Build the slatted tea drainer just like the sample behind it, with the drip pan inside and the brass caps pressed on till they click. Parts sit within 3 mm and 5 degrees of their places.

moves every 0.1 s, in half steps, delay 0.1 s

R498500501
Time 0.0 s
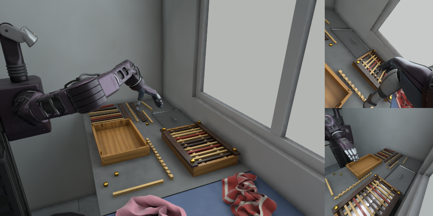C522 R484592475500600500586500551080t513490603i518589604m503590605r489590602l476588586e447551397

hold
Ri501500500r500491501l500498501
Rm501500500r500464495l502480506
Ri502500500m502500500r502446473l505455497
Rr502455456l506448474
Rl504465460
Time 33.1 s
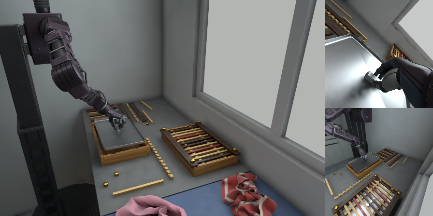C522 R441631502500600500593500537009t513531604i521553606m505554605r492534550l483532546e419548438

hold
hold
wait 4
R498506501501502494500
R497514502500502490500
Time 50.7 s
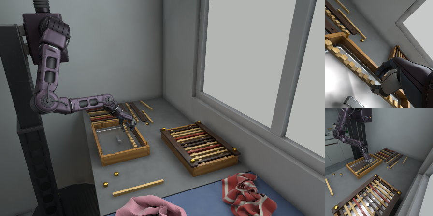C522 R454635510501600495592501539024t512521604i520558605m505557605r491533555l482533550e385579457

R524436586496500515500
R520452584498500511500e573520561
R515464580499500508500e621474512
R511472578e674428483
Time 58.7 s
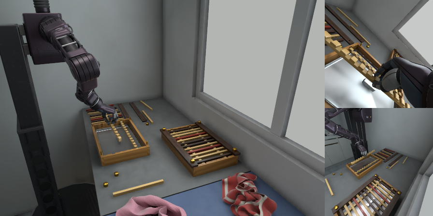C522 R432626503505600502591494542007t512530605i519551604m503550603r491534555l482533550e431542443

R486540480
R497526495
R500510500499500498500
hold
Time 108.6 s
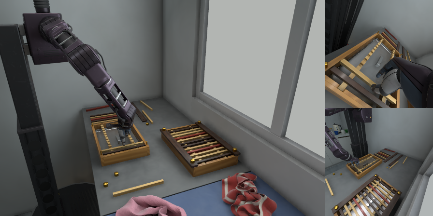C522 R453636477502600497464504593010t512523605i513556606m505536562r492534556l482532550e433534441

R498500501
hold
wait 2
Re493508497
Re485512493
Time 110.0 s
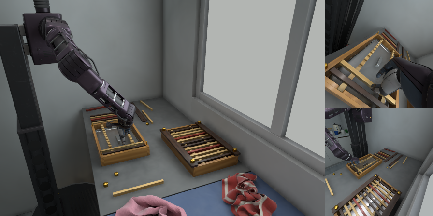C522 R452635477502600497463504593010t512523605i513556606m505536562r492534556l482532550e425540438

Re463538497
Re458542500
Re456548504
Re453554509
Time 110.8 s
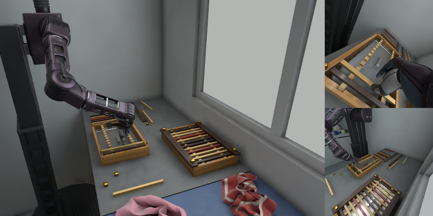C522 R453635477502600497463503593010t512523605i513556606m505536562r492534556l482532550e409558440

hold
hold
hold
R500492497500506500500
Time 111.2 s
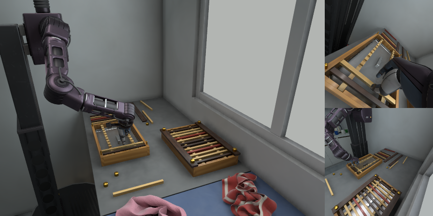C522 R453635477502600497463504593010t512523605i513556606m505536562r492534556l482532550e407560441

R503486493500514500500e498482487
R507484485500524500500
R509488481500532500500
R509494479500538500500
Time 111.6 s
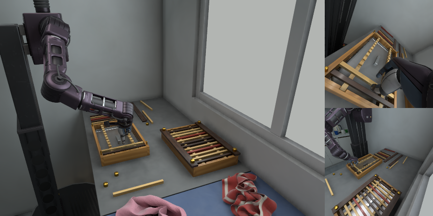C522 R454633474501600497474504597010t512523605i513556606m505536562r492534556l482532550e407558439

R510496476500542500500
R512498475500542500500
R512498475500542500500
R510498476500542500500
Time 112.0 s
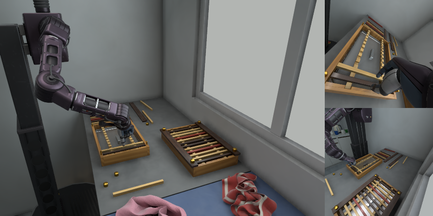C522 R456632469500600497502503600010t512523605i513556606m505536562r492534556l482532550e401557437

R510498476500540500500
R510500476500540500500
R512500475500542500500
R512500475500542500500
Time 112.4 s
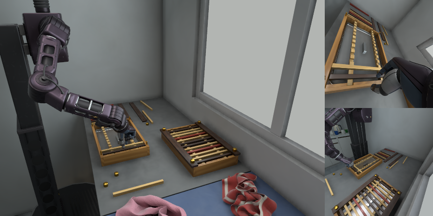C522 R458632464499600497530503595010t512523605i513556606m505536562r492534556l482532550e396557436

R510500476500540500500
R510500476499540498500
R513498476499542498500e484496494
R512500475500542500500e487494495
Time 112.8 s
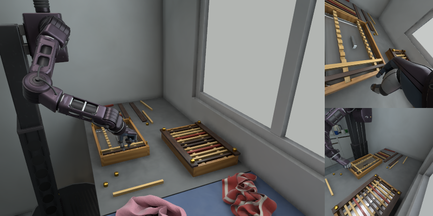C522 R460632459499600498556503583010t512523605i513556606m505536562r492534556l482532550e392557436

R513498476500542500500
R512500475500542500500
R511500478499540498500
R510500476499540498500
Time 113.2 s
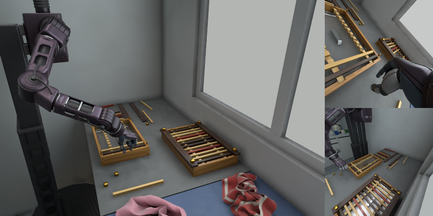C522 R462632453498600499577502564010t512523605i513556606m505536562r492534556l482532550e389556435

R510498476500540500500
R510498476500542500500
R513500476500542500500
R513500476499542498500
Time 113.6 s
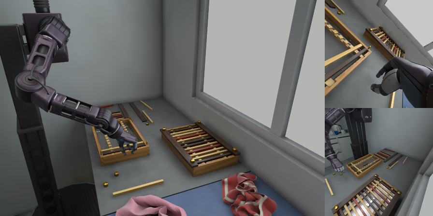C522 R464632448498600499592502540010t512523605i513556606m505536562r492534556l482532550e387556435

R513500476500542500500
R510498476500542500500
R510498476500542500500
R511498478499542498500
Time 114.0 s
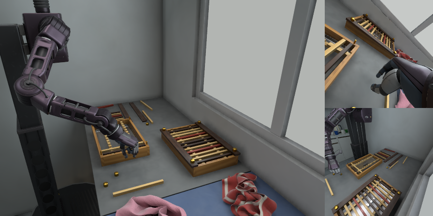C522 R467632442498600500599502512010t512523605i513556606m505536562r492534556l482532550e384560438

R513500476499542498500
R512500475499542498500
R512500475500542500500
R510500476500540500500
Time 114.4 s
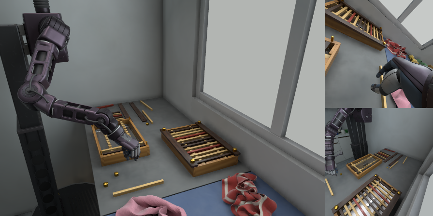C522 R469632437499600501599501484010t512523605i513556606m505536562r492534556l482532550e382568444

R510500476498540501500
R511498478497542500500
R513498476497542500500
R511500478500542500500
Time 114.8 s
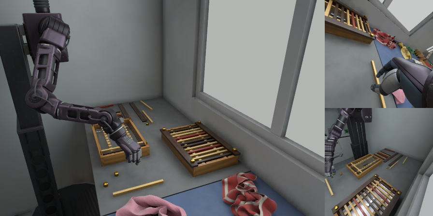C522 R471632432499600501590501456010t512523605i513556606m505536562r492534556l482532550e384574451

R512500475500542500500
R512500475499540498500
R512500475497540500500
R511500478498540501500
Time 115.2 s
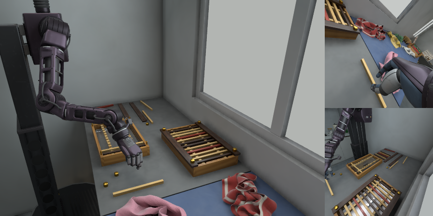C522 R473632426500600501574501433010t512523605i513556606m505536562r492534556l482532550e389579457

R511502478500540500500
R509508479499538498500
R509514479497536500500
R509524479498534501500
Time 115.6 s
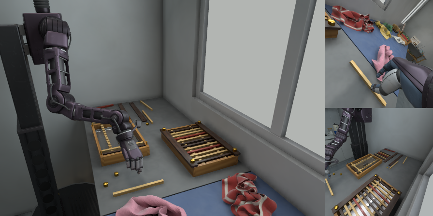C522 R475634422500600501554501416010t512523605i513556606m505536562r492534556l482532550e397581462

R509532481498530501500
R505538489500522500500
R502538496499512498500
R500524500
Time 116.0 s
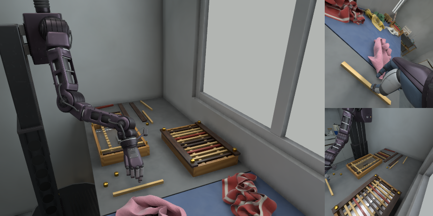C522 R477640418500600501537501407010t512523605i513556606m505536562r492534556l482532550e405581466

R500510503
R500500503
hold
hold
R500508503t500498500i500502500
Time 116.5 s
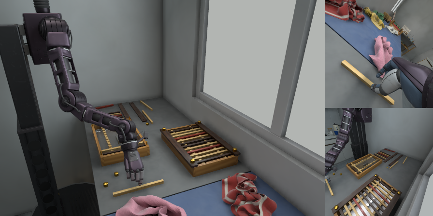C522 R477643418501600500537500407010t512523605i513556606m505536562r492534556l482532550e407582466

R501518504500500503500
R501524504t500498500
R501526504
R500524503
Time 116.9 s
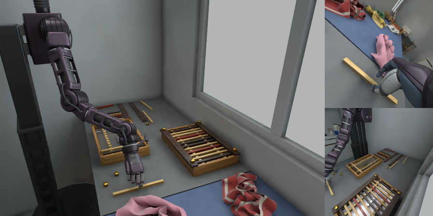C522 R477647418499600500537500407013t512521605i513557606m505536562r492534556l482532550e409581467

R500520503
R498512501
hold
hold
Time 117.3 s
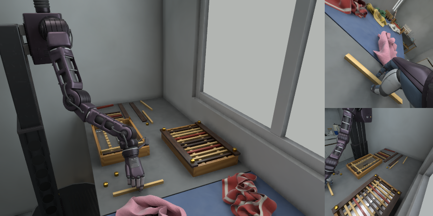C522 R477650418499600500537500407013t512521605i513557606m505536562r492534556l482532550e411581468

hold
Rt500506500i500494500
hold
Rt500506500i500493500
Rt500505500i501493500
Rt500505500i501493500
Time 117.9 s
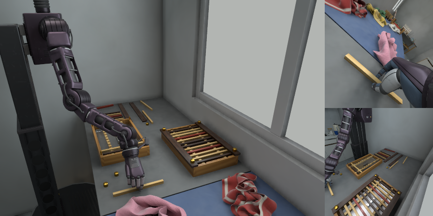C522 R477650418499600500537500407005t512526605i513552606m505536562r492534556l482532550e411581468

Rt500505500i501493500
Rt501503499i501495498
Rt501508497i502491496m500500498r500500498l500501499
Rt501513495i502487494m500500497l501500498
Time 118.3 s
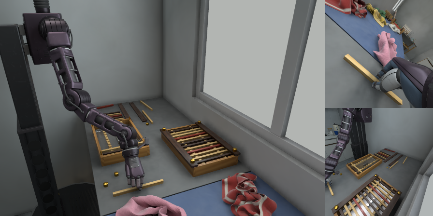C522 R477650418499600500537500407001t512528605i513548607m505536562r492534556l482532550e411581468

Rr500500497
Rt502515495i502486495m500500497l501500498
Rm500500497r500500498l501500498
Rr500500498
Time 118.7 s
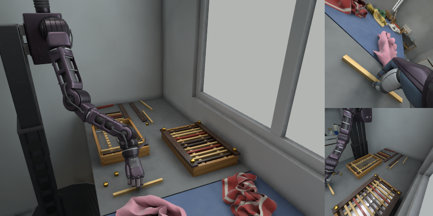C522 R477650418499600500537500407000t512529604i513547606m505537559r492534553l483533548e411581468

Rm500500497r500500498l500500498
hold
Rt502514496m500500498r500500498l501499499
Rl501499500
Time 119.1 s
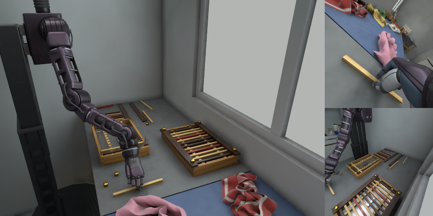C522 R477650418499600500537500407000t512529604i513547606m505537555r492534551l483533546e411581468

hold
hold
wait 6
R500480503
R500458503
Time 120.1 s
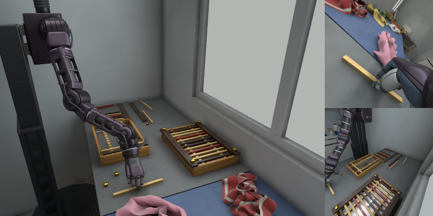C522 R477650418499600500537500407000t512529605i513547606m505537555r492534550l483532546e411581468

R496428505500494500500
R494408512500486500500
R491406519500474500500
R488420525500466500500
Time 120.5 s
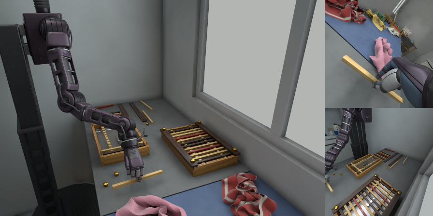C522 R477638419499600500540500409000t512529605i513547606m505537555r492534550l483532546e404582466

R488444531500460500500
R486466532500458500500
R488484531500458500500e456486470
R488492531500460500500
